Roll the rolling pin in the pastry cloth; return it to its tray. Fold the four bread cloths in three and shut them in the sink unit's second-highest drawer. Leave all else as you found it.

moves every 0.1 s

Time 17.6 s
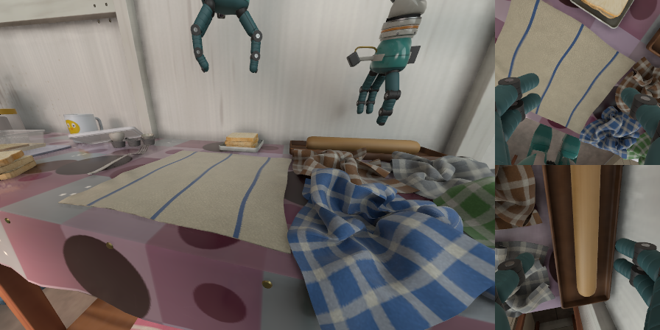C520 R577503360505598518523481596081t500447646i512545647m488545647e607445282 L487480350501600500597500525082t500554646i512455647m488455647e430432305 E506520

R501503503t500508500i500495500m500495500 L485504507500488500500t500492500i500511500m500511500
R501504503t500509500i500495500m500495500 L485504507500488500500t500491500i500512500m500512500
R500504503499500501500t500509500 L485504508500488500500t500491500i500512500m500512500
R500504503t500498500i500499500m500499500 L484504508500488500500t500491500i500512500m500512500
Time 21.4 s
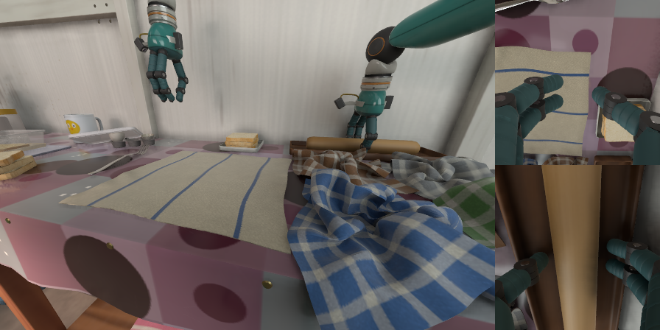C520 R578526369503599513523486596060t500461645i512538647m488538647e598458290 L449494369500600500526500597029t500524645i512477647m488477647e414439304 E506520

Rt500505500i500495500m500495500 L500500500
hold
Rt500505500i500495500m500495500
Rt500505500i500495500m500495500
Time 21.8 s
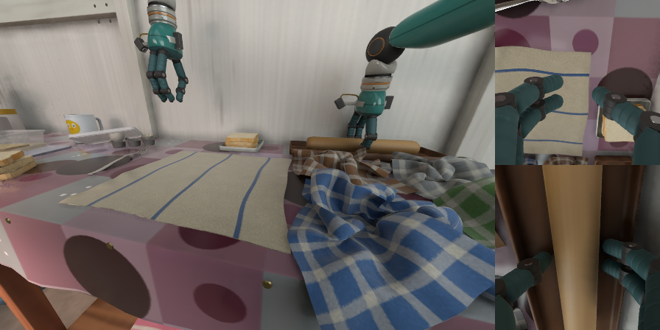C520 R578526369503599513523487596051t500465645i512533647m488533647e598458290 L449494369500600500526500597029t500524645i512477647m488477647e414439304 E506520

Rt500505500i500495500m500495500
Rt500505500i500495500m500495500
Rt500505500i500495500m500495500
Rt500505500i500495500m500495500
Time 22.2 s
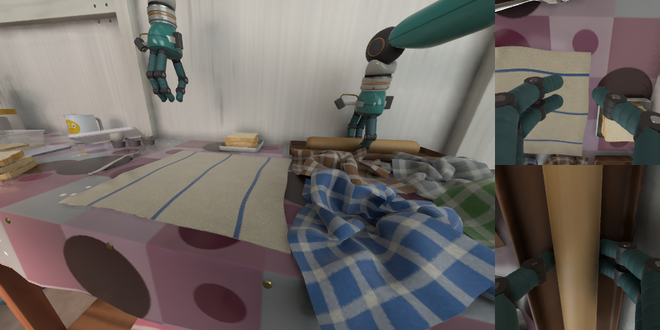C520 R578526369503599513523487596040t500470646i512527647m488527647e598458290 L449494369500600500526500597029t500524645i512477647m488477647e414439304 E506520

Rt500505500i500494500m500494500
Rt500502500i500494500m500494500
Rt500507498i500495498m500495498
Rt500521493i500486495m500486495
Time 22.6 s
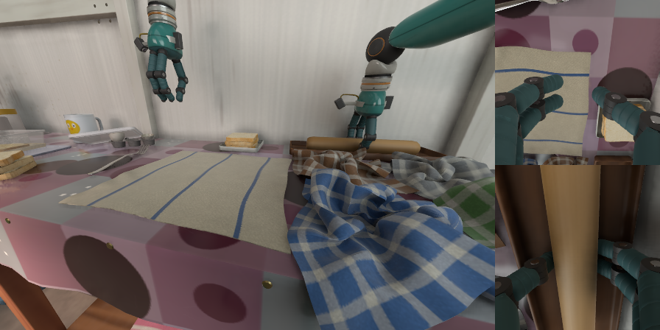C520 R578526369504599513523487596036t500472646i512524647m488524647e598458290 L449494369500600500526500597029t500524645i512477647m488477647e414439304 E506520

Rt500533486i500477491m500477491
Rt500535484i500475490m500475490
Rt500534484i500474490m500474490
Ri500473490m500473490
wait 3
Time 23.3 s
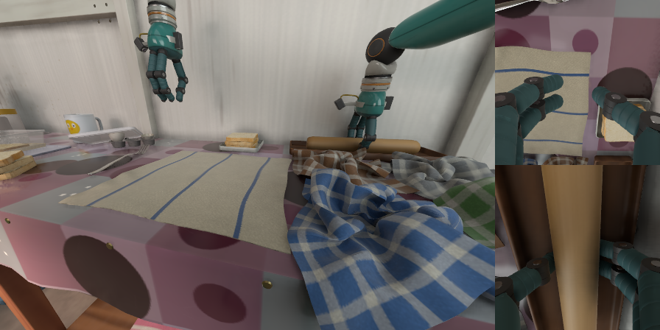C520 R578526369504599513523486596032t500474645i512524646m488524646e598458290 L449494369500600500526500597029t500524645i512477647m488477647e414439304 E506520

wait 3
R500495500
R500490499
R499483498
R499478497
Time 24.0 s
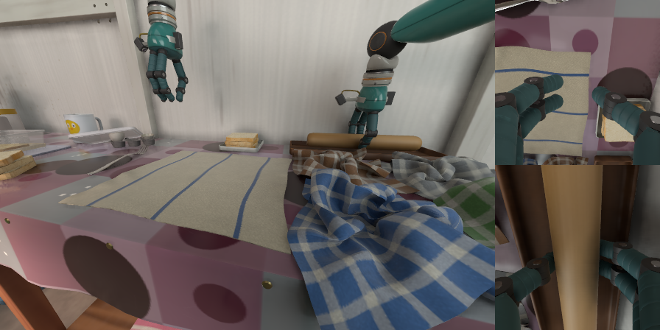C520 R578523368504599513523486596032t500474645i512524646m488524646e599456290 L449494369500600500526500597029t500524645i512477647m488477647e414439304 E506520

R497475496501500501500
R493475494
R485480490
R476484487
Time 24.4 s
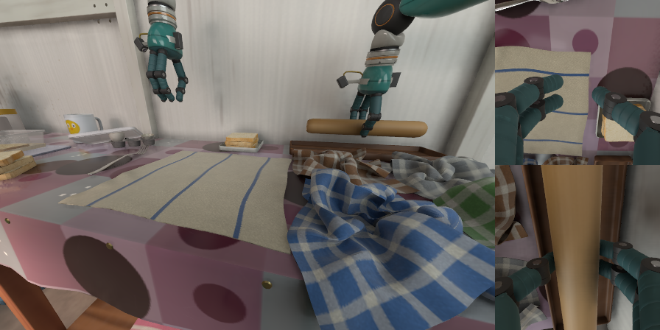C520 R575513365503599514523485596032t500474645i512524646m488524646e601451288 L449494369500600500526500597029t500524645i512477647m488477647e414439304 E506520

R468488483e499487499
R463490481e496487499
R461492481e493489502
R461494482499500500500
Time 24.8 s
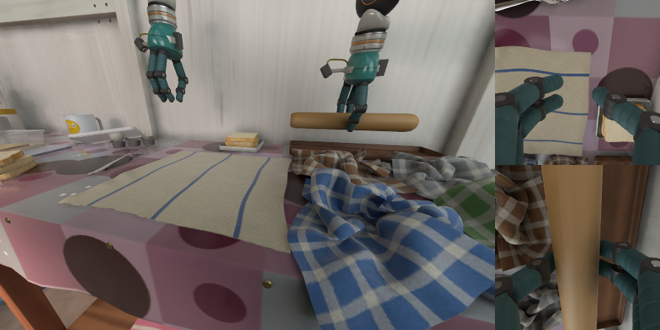C520 R560509357503599514523485596032t500474645i512524646m488524646e600446287 L449494369500600499526501597029t500524645i512477647m488477647e414439304 E506520

R459495484498500501500
R458498486498501501500
R456500488498501501500
R456501489497500501500e475497511
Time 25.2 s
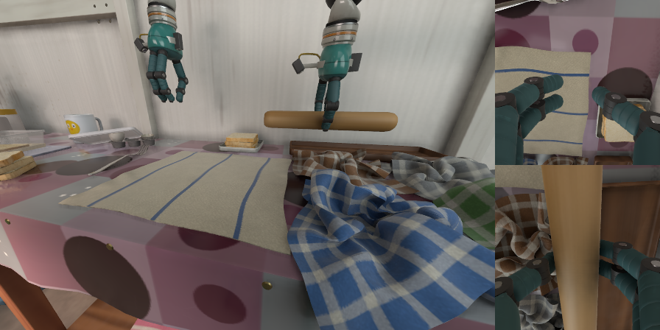C520 R541508351503599512524488596032t500474645i512524646m488524646e592446291 L449494369500600500526500597029t500524645i512477647m488477647e414439304 E506520

R456500489497500501500
R456500489498501501500
R455501489498501501500
R456501489497500501500
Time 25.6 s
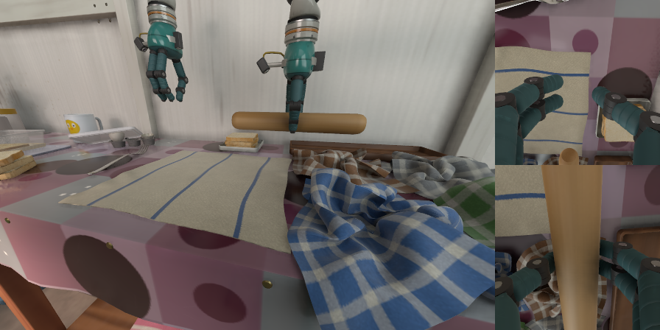C520 R522508346502600508525492597032t500474645i512524646m488524646e580445296 L449494369500600500526500597029t500524645i512477647m488477647e414439304 E506520

R456500489497500501500
R456501489e467499507
R456501489498501501500e465499505
R457501489498501501500e463502505
